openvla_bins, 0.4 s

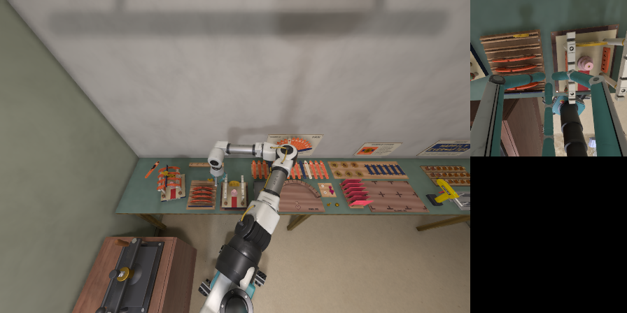R -117 174 1073, -6 58 81, 81 51 -30, 14, tips 0 -14 198, 12 7 198, -11 6 198. Base. Head -59 53. Camera 1151, 0 -60 -80

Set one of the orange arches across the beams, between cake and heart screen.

72 146 168 122 194 208 32 128 124 130 131 130 130 124 130 130 128 128 128 128 128
